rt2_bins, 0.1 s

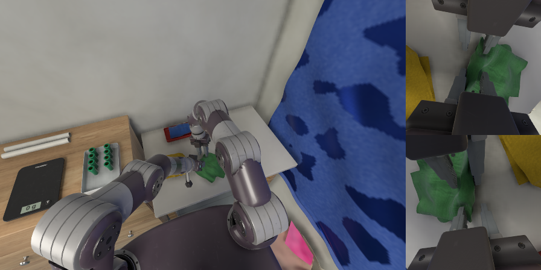R 481 -200 28, -29 -8 -95, 59 77 -25, 30. L 425 -160 26, 31 -52 -80, -62 -75 25, 30. Base. Head -20 52. Camera 14 -27 828, 58 -21 -79, -34 -94 0

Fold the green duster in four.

0 130 130 128 128 128 128 174 130 131 129 128 128 128 175 128 128 128 128 128
